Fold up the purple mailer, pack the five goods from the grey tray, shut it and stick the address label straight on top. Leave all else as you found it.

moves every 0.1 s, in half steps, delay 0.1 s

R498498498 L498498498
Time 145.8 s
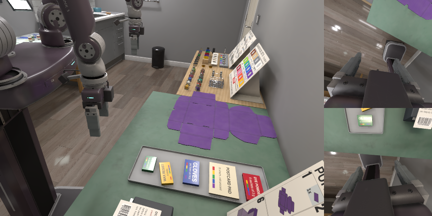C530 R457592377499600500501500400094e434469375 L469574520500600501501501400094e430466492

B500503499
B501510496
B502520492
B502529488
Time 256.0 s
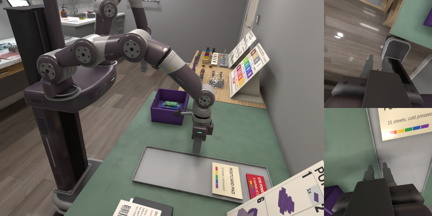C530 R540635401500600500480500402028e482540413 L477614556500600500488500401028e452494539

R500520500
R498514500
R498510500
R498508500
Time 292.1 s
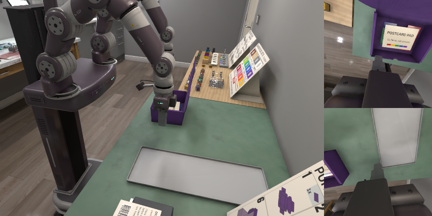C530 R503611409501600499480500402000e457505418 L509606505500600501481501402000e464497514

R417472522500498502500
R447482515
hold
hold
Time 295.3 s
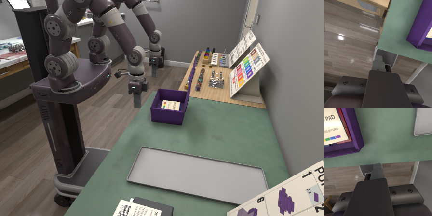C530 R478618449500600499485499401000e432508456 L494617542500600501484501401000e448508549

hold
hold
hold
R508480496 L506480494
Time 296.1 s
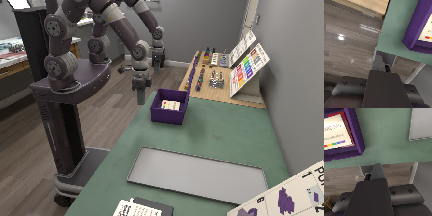C530 R483612447500600500484500401000e432507456 L499611540500600501485501401000e448508549

R547490478516544491500 L549490483482456497500
R545490476521552489500 L547490486478446497500
R545490476521554489500 L549488485476446495500
R547490476519554489500 L551490485476446495500
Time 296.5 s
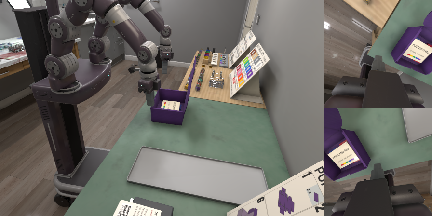C530 R494610441508599511454513412000e436510451 L510609537503599488517488402000e453510550

R547490476519554489500 L551490485476446495500
R549490477521554489500 L553490485476446495500
R549488479521554489500 L553488485478444497500
R549486481521552489500 L551486485478444497500
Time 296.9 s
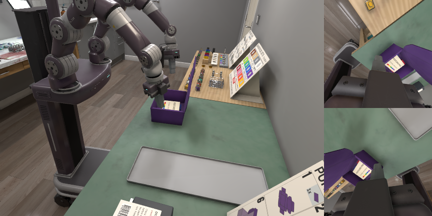C530 R507608436523595521421531447000e440513444 L524606533515595473558470425000e458513552

R551486485521552489500 L551486485476446495500
R553486487519554489500 L553484485476446493500
R556482491519554487500 L551484485478446495500
R554482495521554487500 L551484485478446495500
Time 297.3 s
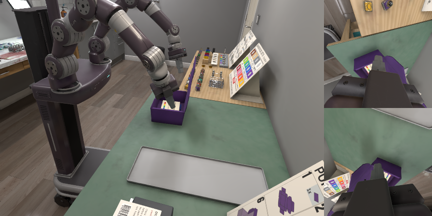C530 R518605433537590523411541482000e442515442 L534604530528590467579459455000e460514553

R554482497519550489500 L551484485478448495500
R552482501512532493500 L547484486486468497500
R546484502 L543486488
R528490501 L526490493498498498500
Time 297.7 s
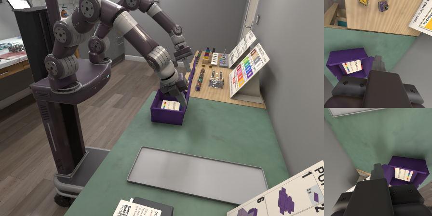C530 R530602432548585520413546514000e445517442 L545601526539585466587454485000e462516552

hold
L496496500
R496496502
hold
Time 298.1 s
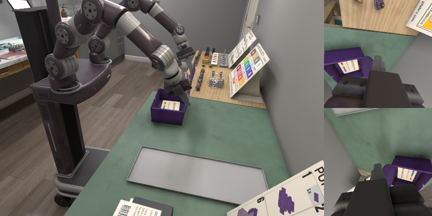C530 R532601432549585520413547514000e446518442 L548600526540585465587453486000e464518551

L500500500
R500500502 L500500500
R500500502 L500500500
hold
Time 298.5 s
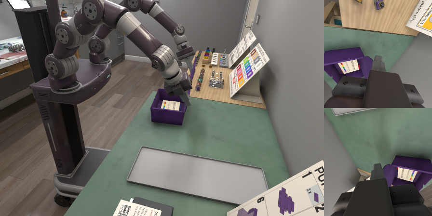C530 R532601433549585520413547514000e447519442 L548600526540585465587453486000e464518551

hold
hold
R497498510 L494496494
R495498518 L491496488
R495498516 L491496488
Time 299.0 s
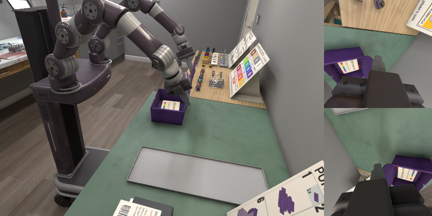C530 R532601434549585520413547514000e447518443 L548600525540585465587453486000e464518551

R497498510 L496498492
R500498508 L498498494
R500498508
R495498510 L492498494
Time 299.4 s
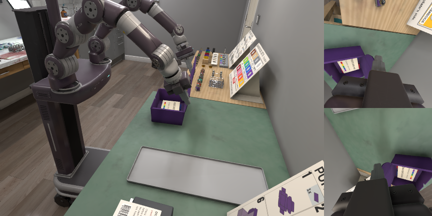C530 R532601435549585519413547514000e446518444 L547600524541585466587453486000e464517550

R487498511502498500500 L486496495498502502500
R481496513504496500500 L478496495496502502500
R475498517506496502500 L472496493496502502500
R471496520506496502500 L466496492494502504500
